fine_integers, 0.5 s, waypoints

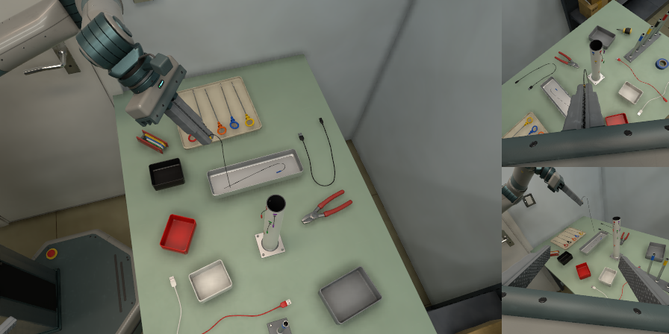R 371 -366 483, 60 69 -41, 62 -72 -31, 128. L 666 -24 424, 48 -32 -82, -56 -83 0, 2. Camera 644 -453 1063, 13 46 -88, 96 -27 0
37067,-36552,48264,-21520,-5567,-11799,12800,66552,-2443,42395,27098,-8369,8636,234

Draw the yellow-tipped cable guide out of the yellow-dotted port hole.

37068,-36580,48256,-21526,-5575,-11813,12800,66279,2882,32115,29095,-3395,9256,45
